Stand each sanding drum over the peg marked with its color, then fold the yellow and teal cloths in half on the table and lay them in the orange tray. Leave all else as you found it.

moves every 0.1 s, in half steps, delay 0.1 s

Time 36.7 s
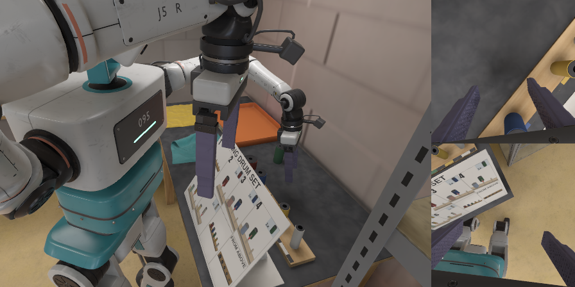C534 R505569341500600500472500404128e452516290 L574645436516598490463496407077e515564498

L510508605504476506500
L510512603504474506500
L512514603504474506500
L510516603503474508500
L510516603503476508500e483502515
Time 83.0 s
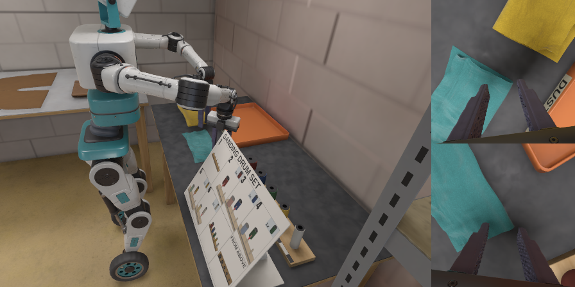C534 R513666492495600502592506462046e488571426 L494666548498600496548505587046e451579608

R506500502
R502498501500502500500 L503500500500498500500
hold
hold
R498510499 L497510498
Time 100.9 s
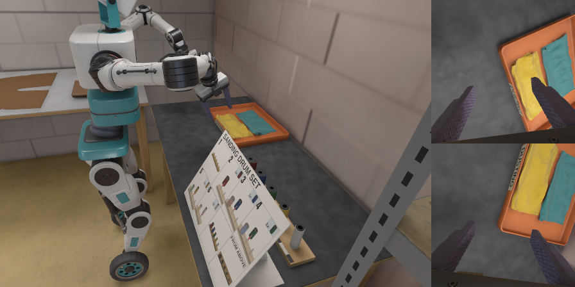C534 R512629511528591530578460548089e481554418 L482629588541591497590460516090e405554645

R503506505497494500460 L507506498500506503460
R509514512494488501460e511494519 L515514497502514504460
R514522518493480502460 L522522497503522505460
R519528525490472503500 L528528497507528508500
R520530526490470503500 L532530495508532509468
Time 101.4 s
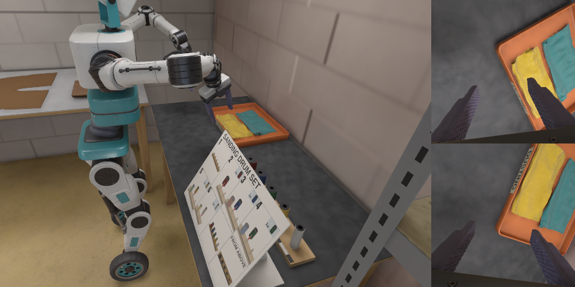C534 R515634515522593528570464562073e485554424 L487634587536593494593464500056e411555643

R521530525489470501473 L532530495507534508500
R520530523489470501500 L531530496507534508500
R519528525489470501500 L531530496507534508500
R519528525490470503500 L531528496507532508500
R520530523492468501500 L531528496507532508500
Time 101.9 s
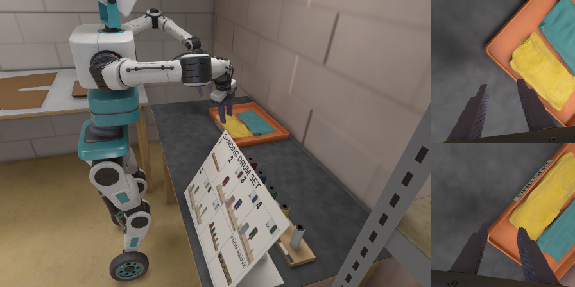C534 R520642522512597523549474583046e491558436 L496642586525596490591473468046e422558638

R520530523490468500500e514512550 L530528498508534509500
R520528523489470501500 L530528498508534509500e541506471
R521528522489470501500 L530528498507532508500
R521528522489470501500 L530530498508532506500
R521530522489470501500 L532530498508534506500
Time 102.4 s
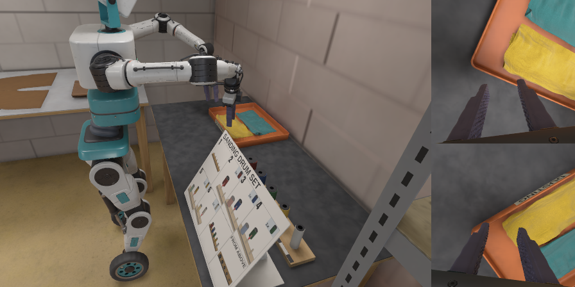C534 R526650528504599515522484596046e494563451 L504650586514599491577484439046e434562630

R521530525490468500500 L531530499508534509500
R521528525490468500500 L531528499508532509500
R521526522492472501500 L530526498507530508500
R516522518492478501500 L524522499506526505500
R511516511494484501500 L517516498503518502500
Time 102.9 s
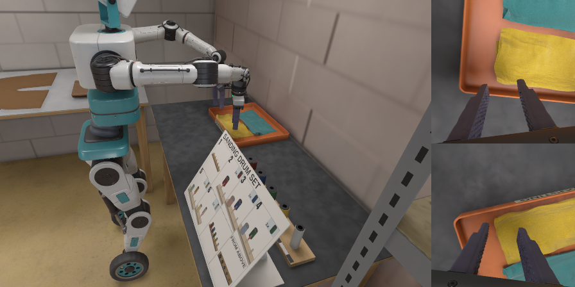C534 R531658534499600506495494600046e495571467 L512658585503600495557494418046e445569619

R505508507 L508506499502508501500
R502502501 L502502501
hold
hold
R500510500 L500510500
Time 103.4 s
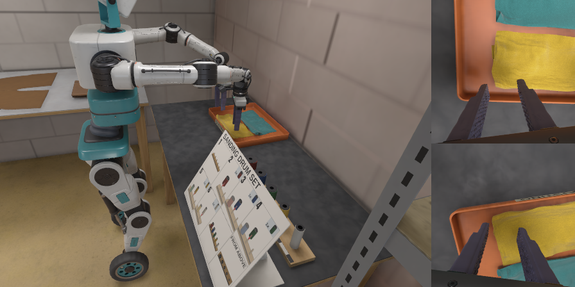C534 R532659535499600506492494600046e494572469 L513659585503600496554495416046e446570617

R500522500 L498522499
R502538501 L498538496
R502548501e497520513 L498548496
R500546500 L498548499
R500538500 L500538500
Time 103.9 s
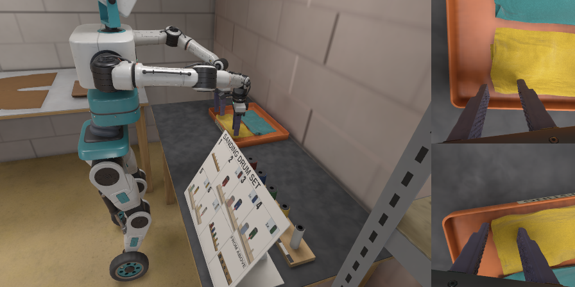C534 R532669535499600506492494600046e494577472 L513669585503600496554495416046e447575616

R500530500 L498528499
R502520501498500499485 L500520497500500500485
R500510503 L502510497
R499504504500500500470 L502504497501500498469
R499500507 L503500492
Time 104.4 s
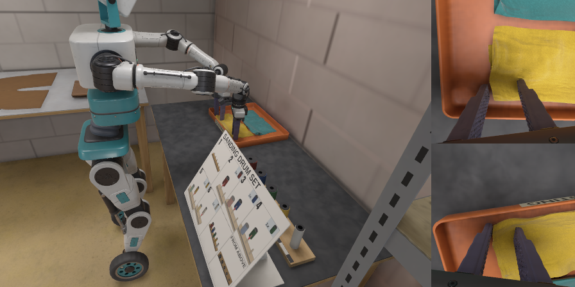C534 R532674536500600505492495600016e493580474 L513674584503600496554495416046e447578614

R499500512500500500492 L506500489500500500460
R498500516500500500492 L509500489500500500490
R498502516500500500495 L507502488500500500495
R500500510 L505502491
hold
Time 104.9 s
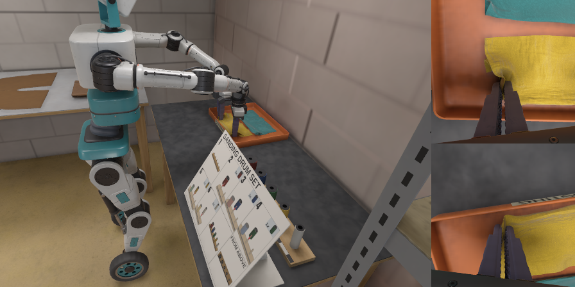C534 R532674539499600505492495600005e492581477 L515674581503600496554495416015e449578612

hold
hold
hold
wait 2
R502490501 L502490501
R503476500 L503476502500498500500
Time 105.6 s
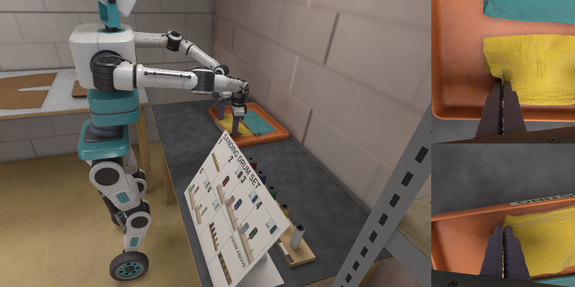C534 R532673539499600505492495600003e492581477 L515674581503600496554495416003e449578612

R502456497501498498500 L505454504498494499500
R504436498502498497500 L506436505500492497500
R508424499502502497500 L508424506501492496500
R509420502504502495500 L509418507501490493500
R513416503506504492500 L512414507499490489500
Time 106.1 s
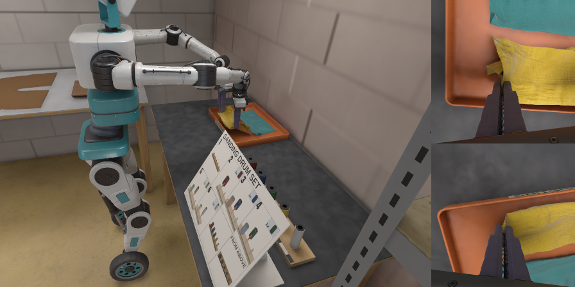C534 R534657539502600507492493599003e494571471 L517657582507600496559493420003e446568616

R518412506510506490500e499448472 L519414508498492486500
R531418512514506486500 L533418513499494482500
R548430517515506481500 L546428519503494477500
R566450526517506478500 L566450526504494472500
R579474529517504475500 L579476529505496471500
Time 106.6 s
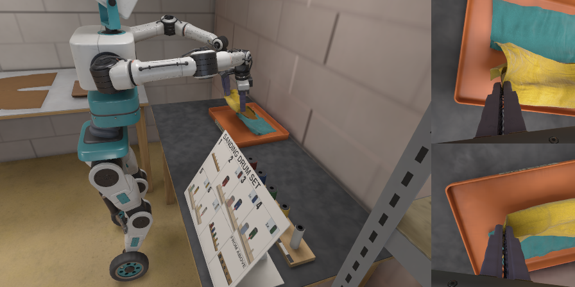C534 R543636542517597518495482598003e494561465 L526635586525597498562482424003e442560620

R581490530514502476500 L581492530505496471500e506502492
R572496528513502477500 L573498527505498474500
R551498522509502482500e499508512 L552496521503498480500
R533500513507502488500e499500507 L531498512503498487500
R516500505 L513500506
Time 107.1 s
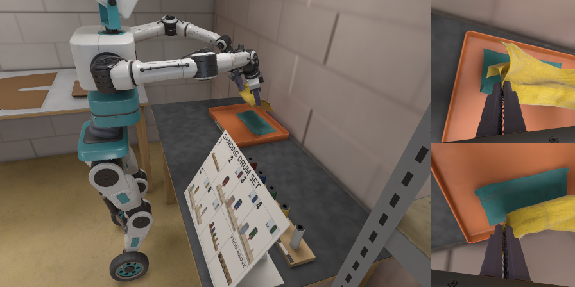C534 R561633549535589528493472596003e494564469 L544633593545589503559472424003e444561618

L504502501
hold
hold
hold
hold
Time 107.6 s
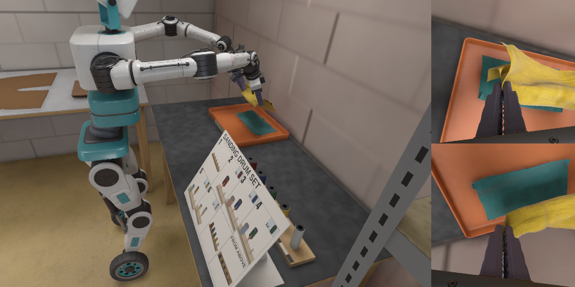C534 R562633550537588529493471596003e494564469 L545633594547588503559472424003e444561618

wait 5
R500510500 L500510500
R500524500498498499500 L500524500
R500544500 L500544500501502498500
R499560502498500499500 L500560500503502500500
R500568500498500496500 L498568499
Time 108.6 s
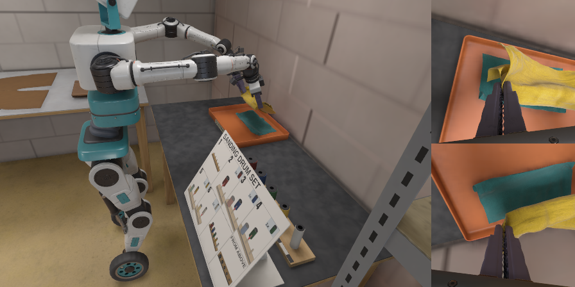C534 R562640549537589528492473596003e494569470 L545641594547588504558472424003e445566617

R498570499 L498570499503500500500
R496570499497498500500 L497570498504502501500
R492566497e499528514 L494566495503502502500
R481556492496500502500 L481556492501500506500
R467542487493500505500 L466542488501500508500
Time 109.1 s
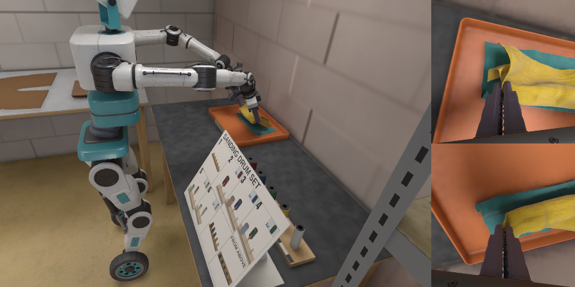C534 R560661549537589526491476597003e494577473 L543661593544590506558476422003e447574615

R455530483493498509500 L457528484499502512500
R449520480492498514500 L451520482496502515500
R449516480490498515500 L446516481496502518500
R449514480489498517500 L448514479498502519500
R448514479488498519500 L448514479497502520500
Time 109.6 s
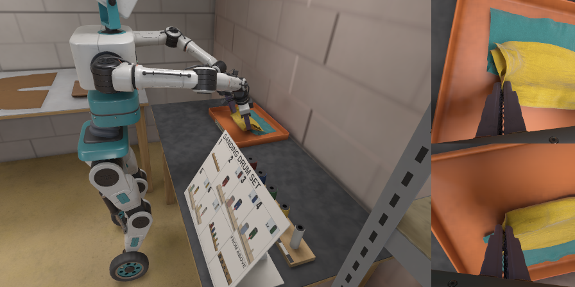C534 R548667544527594519492482598003e494577470 L531667588533594503559482422003e446574617

R448514479487496520500e499496504 L449512480497502523500
R446512481487496520500 L449512480496504525500
R450510483487496520500 L450512479496504525500
R461508485489498517500e498506509 L460510483498502519500e506498492
R471506488493498512500e499504504 L470506489497502513500
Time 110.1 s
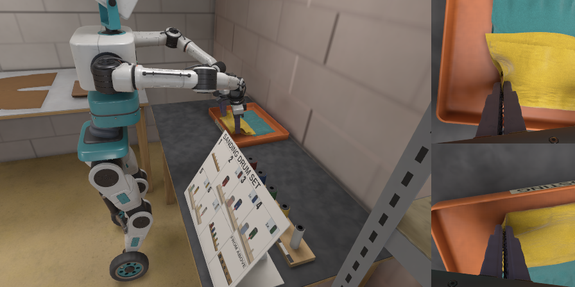C534 R533670539509599508491492599003e494578471 L517670582512599500560492420003e447575616

R485504493e500500503 L485502496
R496502499 L496502499500500503500
hold
hold
R501500498500500500523 L500500503500500500523
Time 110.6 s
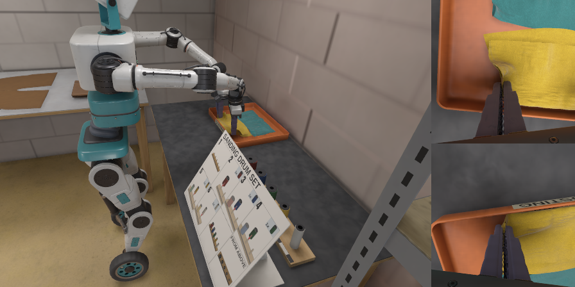C534 R531671538505600506491494599003e494577471 L514671581508600499560494420003e447575615

R502500497 L501500506
R505500494 L502500507
R507500495 L501500506
L499500504
hold
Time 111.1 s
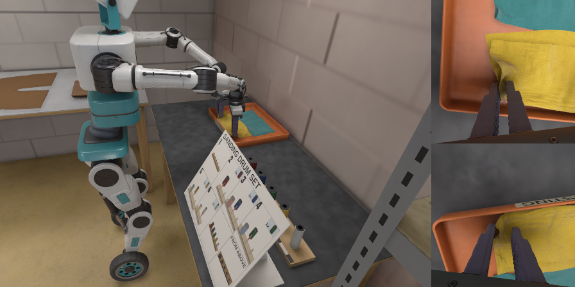C534 R532671537505600506491494599026e494578470 L514671583508600499560494420026e447575616

hold
hold
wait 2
R498488499 L500488500
R498474499 L500474500
R500454497500502500500 L497452500
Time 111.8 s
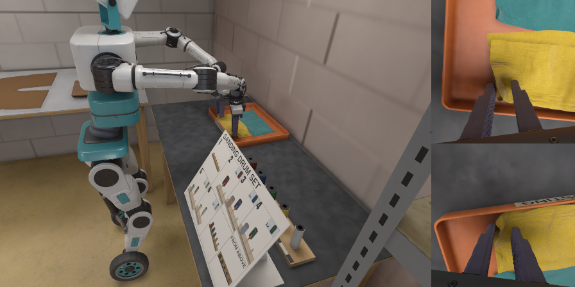C534 R531667536505600506491494599026e494576470 L514667583508600499560494420026e447574616

R497436495500504500540 L493436499498496499540
R489432489504512501540 L483432502498486496540
R482436481508524499540e501450447 L473438505495476493540
R480450474511530499540 L469450504492472494540
R478462473512532501528 L466462504491470493530
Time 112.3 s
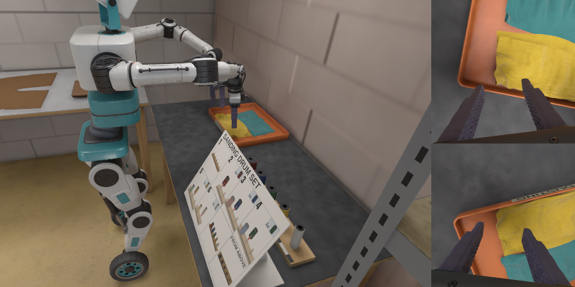C534 R527650532508599512510487599090e495565458 L508650584514599496573487433081e439563625

R480470474512532501500 L466470504491468493500
R479472475513532500500 L466474504491466493500
R477474474513532500500 L466474504491466493500
R478476473512532501500 L468474505491468493500
R480474474512532501500e486482450 L468474505491468493500
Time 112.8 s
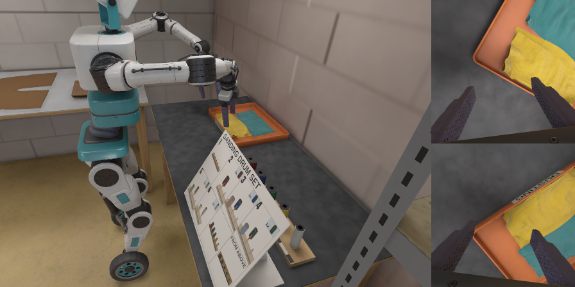C534 R522643525513597520537476590090e492560442 L499643585523597494588477458090e427558635

R480474474513532500500e483480451 L468474505491468493500
R480474474513532500500e482484452 L468474505492468491500
R481474472512532501500e480486454 L468474505492468491500
R481474472512532501500 L467474507491468493500
R480474474513532500500 L467474507491468493500
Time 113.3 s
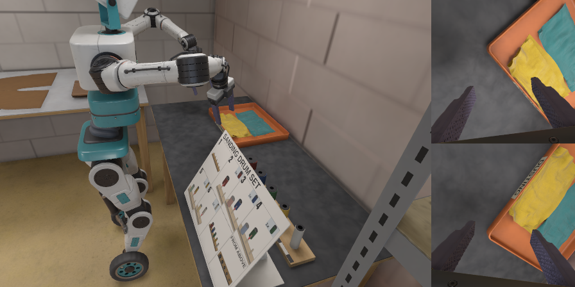C534 R517636518520594527563466570090e487555428 L490636586533594494594466489090e415556641

R478472473511532499500 L467474507491468493500e460492515
R481474472510530500500 L469474506491470493500e463492512
R486480479509524502500 L475480506494476495500
R491486485506516502500 L483486505495484496500
R495494493503508500500 L493494502498492499500
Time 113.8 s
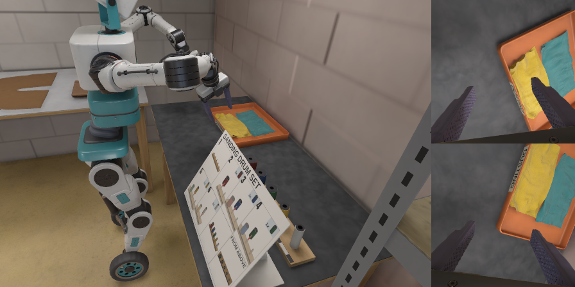C534 R512629511528591530578460548090e481554418 L482629588541591497590460516090e405555645

L497500500
L500500500500500500500
L500500500
R498500499
hold
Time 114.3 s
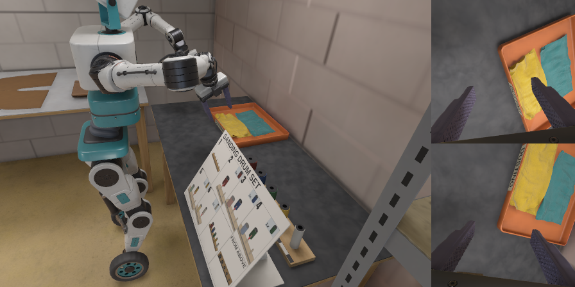C534 R512629511529591530578460548090e481554418 L482629588541591497590460516090e405555645

hold
hold
hold
hold
hold
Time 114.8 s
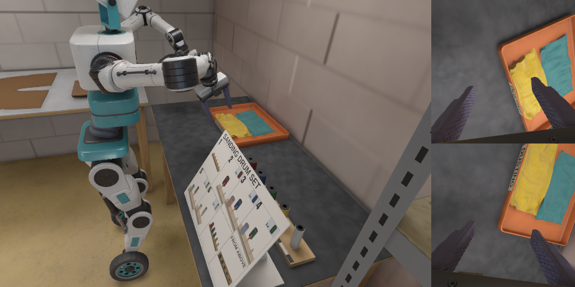C534 R512629511528591530578460548090e481554418 L482629588541591497590460516090e405555645

hold
hold
hold
hold
hold
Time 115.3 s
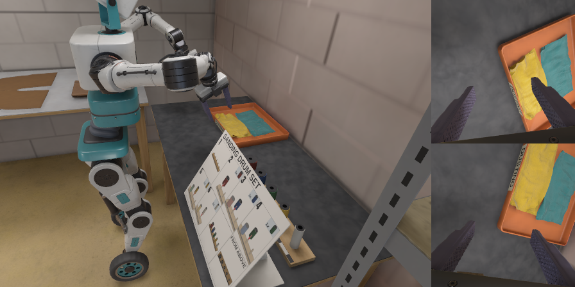C534 R512629511528591530578460548090e481554418 L482629588541591497590460516090e405555645

done
